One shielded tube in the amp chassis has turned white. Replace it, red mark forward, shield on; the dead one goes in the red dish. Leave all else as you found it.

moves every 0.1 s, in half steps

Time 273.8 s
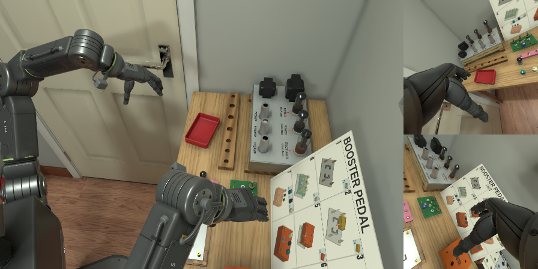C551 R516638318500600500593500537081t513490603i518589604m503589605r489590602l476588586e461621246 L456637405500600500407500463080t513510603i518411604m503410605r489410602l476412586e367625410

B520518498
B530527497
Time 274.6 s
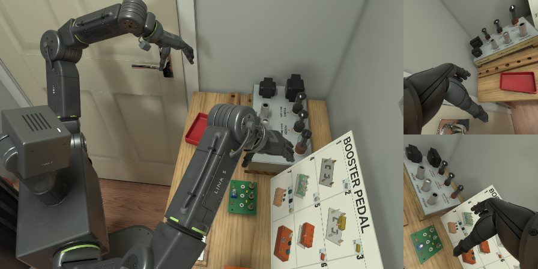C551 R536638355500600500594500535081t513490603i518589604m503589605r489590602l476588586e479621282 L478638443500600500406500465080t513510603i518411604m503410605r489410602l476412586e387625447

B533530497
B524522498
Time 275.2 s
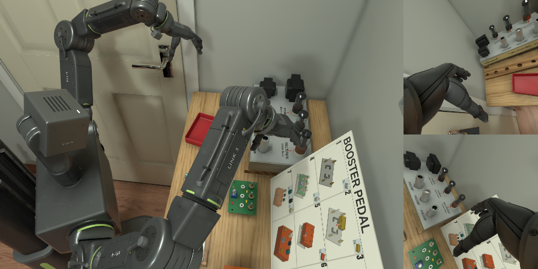C551 R541637364500600500594500534081t513490603i518589604m503589605r489590602l476588586e485621294 L483637453500600500406500466080t513510603i518411604m503410605r489410602l476412586e394625460

hold
hold
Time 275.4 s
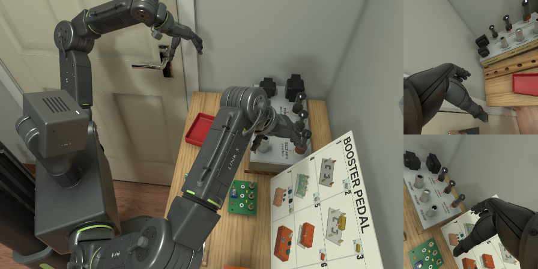C551 R541638364500600500594500534081t513490603i518589604m503589605r489590602l476588586e485621294 L484638453500600500406500466080t513510603i518411604m503410605r489410602l476412586e395625460

hold
hold
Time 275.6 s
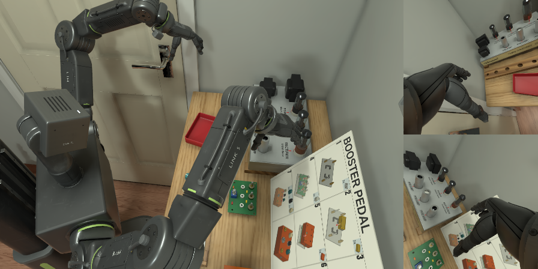C551 R541638365500600500594500534081t513490603i518589604m503589605r489590602l476588586e485621294 L484638453500600500406500466080t513510603i518411604m503410605r489410602l476412586e395625460

hold
hold
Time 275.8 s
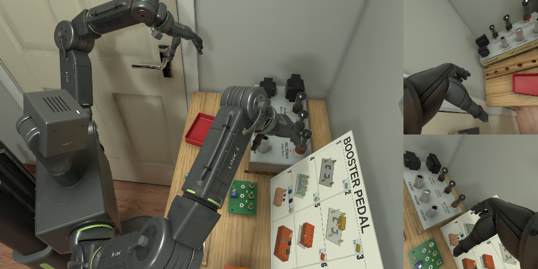C551 R541638364500600500594500534081t513490603i518589604m503589605r489590602l476588586e485621294 L484638453500600500406500466080t513510603i518411604m503410605r489410602l476412586e394625460

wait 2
Rr500499500
Ri501500500r500485501l500495502
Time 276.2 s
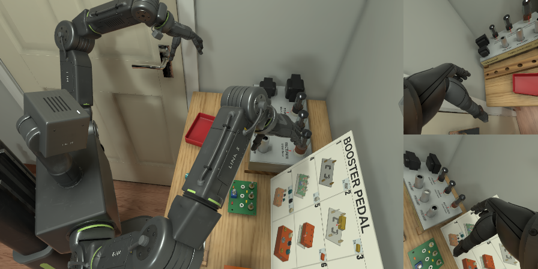C551 R541638364500600500594500534081t513490603i518589604m503589605r489590602l476588586e485621294 L484638453500600500406500466080t513510603i518411604m503410605r489410602l476412586e395625460

Ri502500500m501500500r501459492l502472506
Rm502500500r502448467l506450491
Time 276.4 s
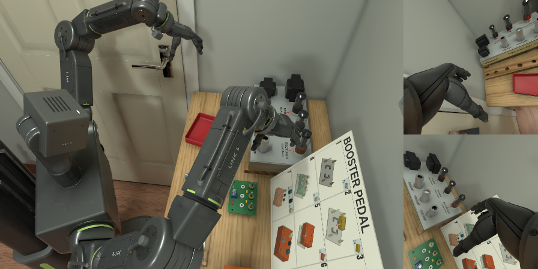C551 R541638364500600500594500534081t513490603i519589604m504589605r490571602l477578590e485621294 L484638453500600500406500466080t513510603i518411604m503410605r489410602l476412586e395625460

Rr502464457l506453467
Rr501486467l501475462
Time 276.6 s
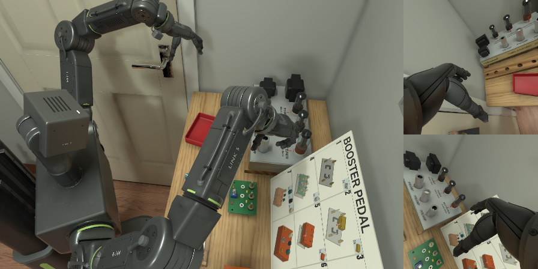C551 R541638364500600500594500534081t513490603i520589604m505589605r491535573l481537577e485621294 L484638453500600500406500466080t513510603i518411604m503410605r489410602l476412586e395625460

Rl501495476
Rr500499494l501501491
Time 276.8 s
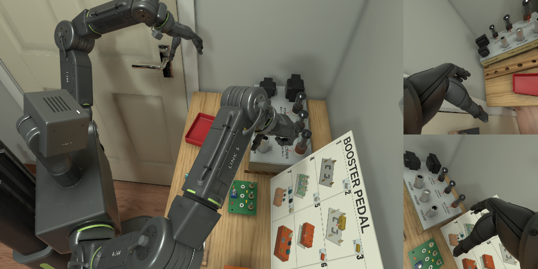C551 R541638364500600500594500534081t513489603i520589604m505589605r491534560l481532554e485621294 L484638453500600500406500466080t513510603i518411604m503410605r489410602l476412586e395625460

Rr500500496l501501496
Lr500501500
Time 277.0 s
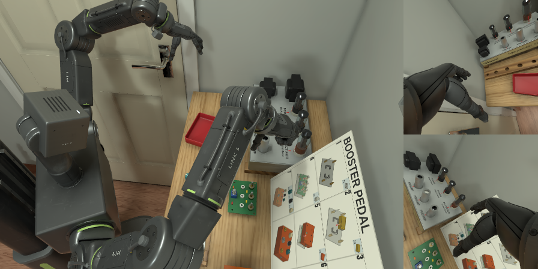C551 R541638364500600500594500534081t513489603i520589604m505589605r491533557l482533551e485621294 L484638453500600500406500466080t513510603i518411604m503410605r489410602l476412586e395625460

Li501500500r500515501l500505502
Li502500500m501500500r500540492l503528506
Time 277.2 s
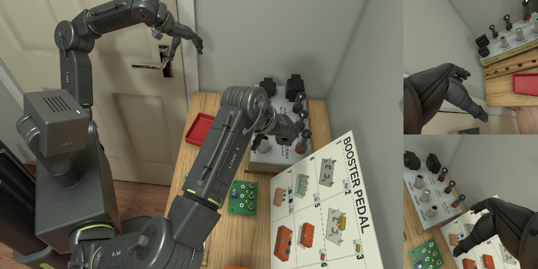C551 R541638364500600500594500534081t513489603i520589604m505589605r491534556l482533550e485621294 L484638453500600500406500466080t513510603i518411604m503410605r489414603l476414587e395625460

Lm502500500r502552467l506550491
Lr502537454l506547467
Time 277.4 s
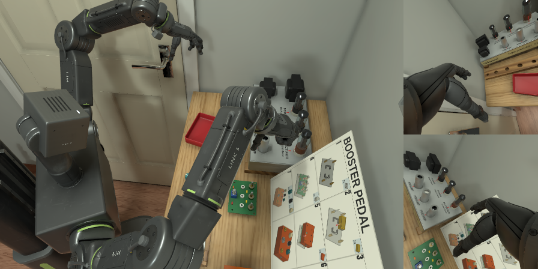C551 R541638364500600500594500534081t513489603i520589604m505589605r491534556l482533550e485621294 L484638453500600500406500466080t513510603i519411604m504410605r490452592l480442590e395625460

Ll502526462
Ll501504474
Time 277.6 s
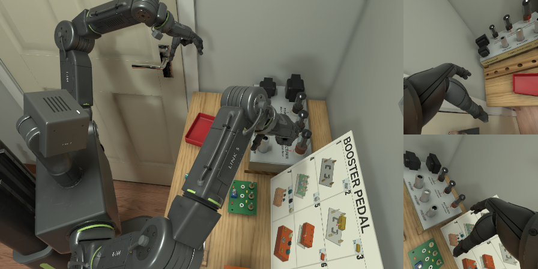C551 R541638364500600500594500534081t513489603i520589604m505589605r491534556l482533550e485621294 L484638453500600500406500466080t513510603i520411604m505410605r491466560l482469560e395625460

Ll501499492
Rt500502501i500495501m500498500 L499498497t500498501i500505501m500502500r500500498l501499496
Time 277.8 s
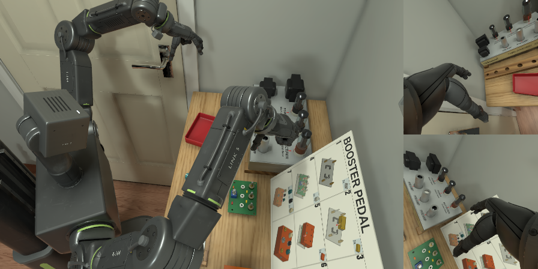C551 R541638364500600500594500534081t513489603i520589604m505589605r491534556l482533550e485621294 L484638453500600500406500466080t513511603i520411604m505410605r491466556l482468552e395625460

Rt500507501i500490501m500492500 L512502488500504500500t500493501i500511501m500508500
Rt500511501i500486501m500488500 L530508474500508500500t500489501i500514501m500512500
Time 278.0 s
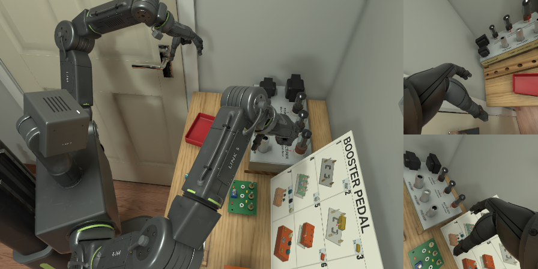C551 R541638364500600500594500534080t513492604i520583605m505587605r491534556l482533550e485621294 L484638453500600500406500466080t513508604i520417605m505413605r491466555l482467550e395625460

Rt500512501i500488500m500488500 L557516453500516500500t500487501i500512500m500512500
Rt500512500i500489500m500488500 L582524435500522500500t500488500i500511500m500512500
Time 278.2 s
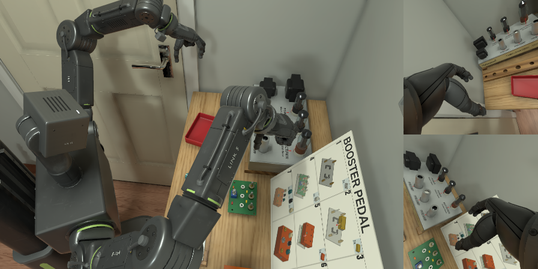C551 R541638364500600500594500534063t513500605i520574606m505578605r491534556l482533550e485621294 L488639450500600500405500469063t513500605i520426606m505422605r491466555l482467550e398624459

Rt500512500i500489500m500488500 L600530420500526500500t500488500i500510500m500512500e584480469
Rt500511500i500489500m500488500 L608534414500528500500t500490500i500504500m500510500e594482464
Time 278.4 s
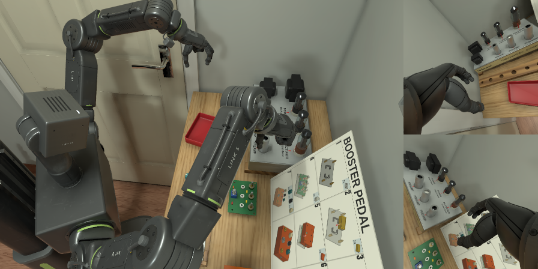C551 R541638364500600500594500534049t513507605i520568606m505571605r491534556l482533550e485621294 L495641444499600500403499476049t513492605i520432606m505429605r491466555l482467550e404623457

Rt500511500i500495500m500493500 L611534410499528497500t500496500i500504500m500505500e599488460
Rt500503500i500496500m500495500 L612534409499530497500t500497500m500503500e605498458
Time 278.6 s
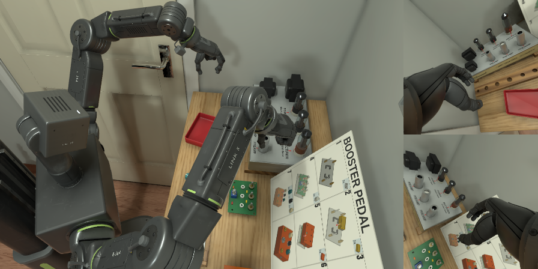C551 R541638364500600500594500534039t513512605i520563606m505565605r491534556l482533550e485621294 L502643439499600500402499482041t513488605i520434606m505434605r491466555l482467550e412621454

Rt500503500m500497500 L611534410499530497500t500496499i500504499m500503499e608506453
Ri500497500 L613536410499530497500t500499500i500501500m500501500e613514449
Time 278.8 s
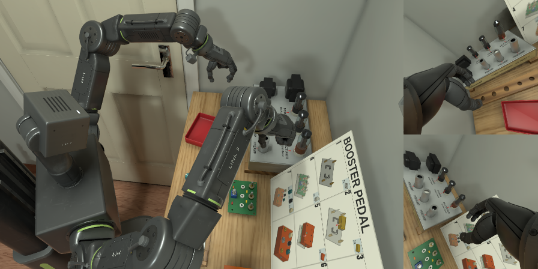C551 R541638364500600500594500534034t513515605i520561606m505562605r491534556l482533550e485621294 L513646431499600500400499492037t513486605i520437605m505436605r491466555l482467550e421621450

Rt500510498i500495499m500495499r500500498l500500498 L612536411499530497500t500499500e613522445
Rt500502500i500500499m500499500r500500499l500499500 L612538411499530497500e615532438
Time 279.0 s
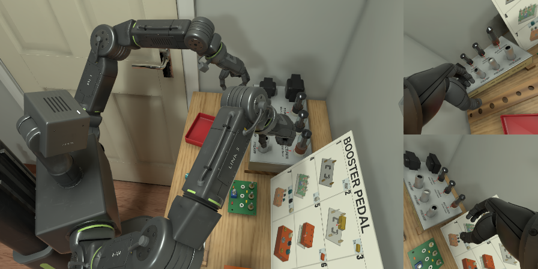C551 R541638364500600500594500534029t513518604i520559605m505560605r491534555l482533550e485621294 L523649424499600500400499500037t513486604i520437605m505436605r491466555l482467550e430622446

Ri500502500 L609540412499528497500e613540433
Rr500500501l500500501 L606540414499528497500e612548427
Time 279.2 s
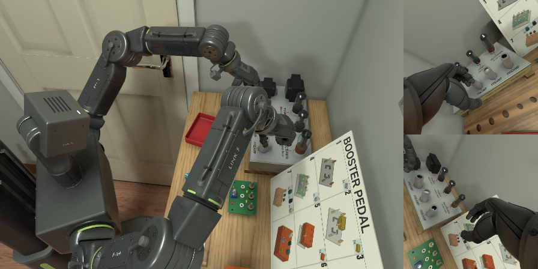C551 R541638364500600500594500534027t513519604i520559605m505560605r491534555l482532550e485621294 L532652417499600501400499508037t513486605i520436606m505436605r491466555l482467550e439625441

L590536426499524497500e595548432
L570530442499518497500e575542442
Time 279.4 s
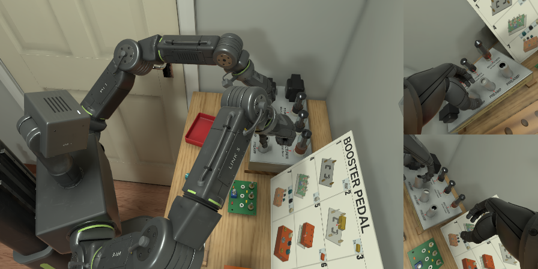C551 R541638364500600500594500534029t513518605i520560605m505560605r491534555l482533550e485621294 L540655411499600500401499515037t513486605i520436606m505436605r491466555l482467550e448629435

L542518465499512497500e547530461
L520508482
